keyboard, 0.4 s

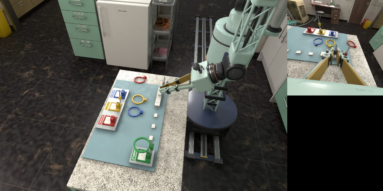R 104 707 712, -81 56 17, 21 0 98, 11. Base. Camera 788, 0 73 69, 100 0 0

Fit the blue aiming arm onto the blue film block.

> r5 x11
